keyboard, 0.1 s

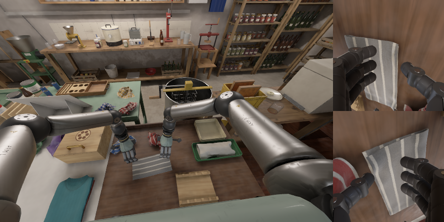R -18 732 306, -15 91 -39, 11 -37 -92, 39, tips 0 -31 145, 23 26 147, 0 26 147, -23 26 147. L -213 728 279, 24 90 -35, -10 38 92, 36, tips 0 28 145, 23 -26 147, 0 -26 147, -23 -26 146. Base. Camera 778, 0 73 69, 100 0 0

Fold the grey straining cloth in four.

R> r6 i1 x2 L> r6 w1 i1
